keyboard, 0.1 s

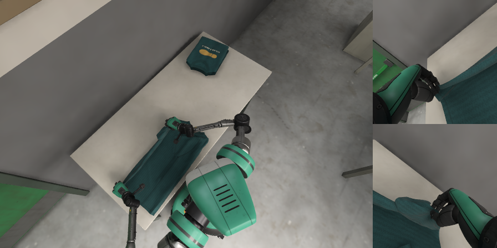R -114 1312 543, -26 94 20, -74 -33 59, 0, tips 16 44 122, 21 59 125, 4 59 124, -13 56 122, -28 58 110. L -414 1378 153, -25 95 19, 74 31 -59, 0, tips 17 -45 122, 21 -58 125, 5 -55 125, -13 -51 121, -28 -53 109. Base. Camera 2248, 0 92 40, 100 0 0

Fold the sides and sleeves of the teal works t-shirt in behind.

R> d7 f3 s5 i1 j1 x1 L> d3 s2 i1
